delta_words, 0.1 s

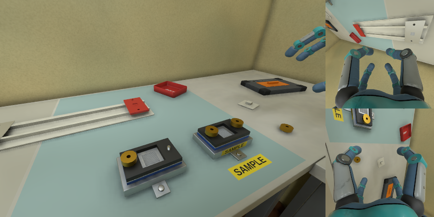R 301 68 290, -47 76 44, 35 -30 89, 101, tips 0 -58 124, 56 0 123, 0 56 123, -57 0 124. L -343 38 215, 40 72 57, -39 69 -61, 41, tips 0 28 123, 27 0 123, 0 -27 123, -27 0 123. Base. Head -6 29. Camera 220, 0 48 88, 100 0 0

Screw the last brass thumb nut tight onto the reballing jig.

R down 18 near 3 tipnear 4 ccw 3 tipright 8 close 15t500505500i488500500m500489500r511500500 L right 0 close 1t500499500i499500500m500500500r500500500 B500500500
